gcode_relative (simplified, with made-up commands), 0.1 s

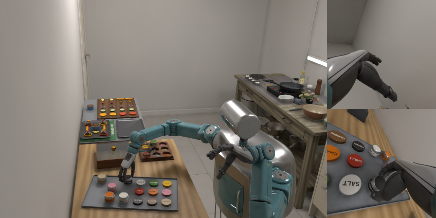R 549 -378 42, 0 0 -100, 87 50 0, 56, tips 15 12 124, 24 83 125, 6 83 125. L 455 260 468, 88 9 -46, -45 -8 -89, 96, tips 15 12 123, 21 -106 124, 4 -106 125. Base. Camera 1036 1012 1059, -41 -83 -38, -90 44 3

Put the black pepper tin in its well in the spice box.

T1 G91 G1 X0.3 Y-0.4 Z-0.8 A0.0 B0.0 C0.0 S56.8
